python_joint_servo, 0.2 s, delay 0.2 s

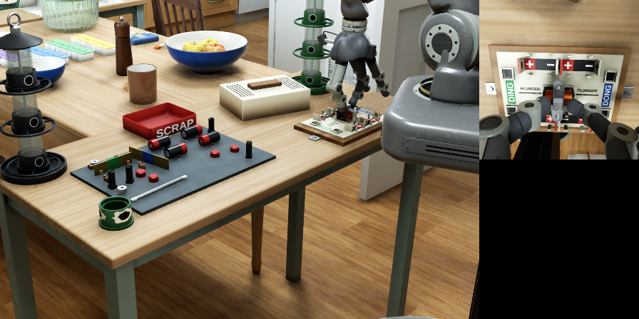R joints 26 25 -26 128 13 37 36, 327 -310 828, 1 2 -100, -42 -91 -2, 20, tips 0 -23 175, 30 113 167, 0 20 178, -30 115 165. Torso joints 702. Base. Camera -20 1280 1403, 34 -84 -42, -93 -37 1
arm.servo_j([0.455, 0.436, -0.461, 2.237, 0.230, 0.645, 0.622])
arm.gripper.move(0.020)
arm.move_thumb(0.000, -0.023, 0.175)
arm.move_index(0.030, 0.113, 0.167)
arm.move_middle(0.000, 0.020, 0.178)
arm.move_ring(-0.030, 0.115, 0.165)
torso.move(0.702)
base.move(0.000, 0.000, 0.000)

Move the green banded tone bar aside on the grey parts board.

arm.servo_j([0.317, 0.354, -0.489, 2.248, 0.127, 0.702, 0.714])
arm.gripper.move(0.022)
arm.move_thumb(0.000, -0.024, 0.175)
arm.move_index(0.030, 0.123, 0.158)
arm.move_middle(0.000, 0.021, 0.178)
arm.move_ring(-0.030, 0.124, 0.158)
